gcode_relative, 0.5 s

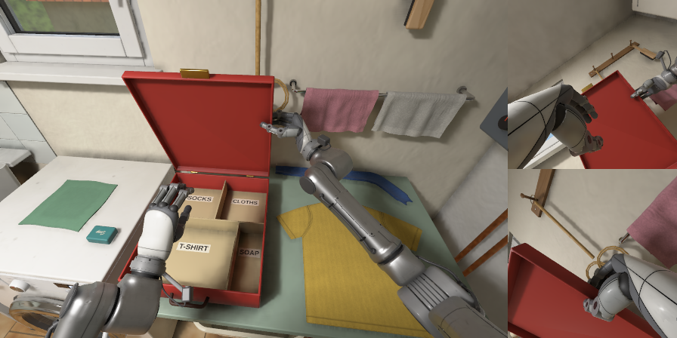R 755 36 370, 14 99 4, 96 -14 26, 8, tips 16 37 133, 25 60 135, 6 61 135, -11 62 130. L 499 207 286, 95 -8 -29, -29 2 -96, 34, tips 14 -26 134, 24 -76 136, 7 -76 135, -11 -77 131. Base. Head 6 40. Camera 137 9 708, 76 8 -65, 10 -99 0

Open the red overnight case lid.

T1 G91 G1 X27.6 Y0.9 Z3.4 A0.3 B5.6 C-2.6 S0.2
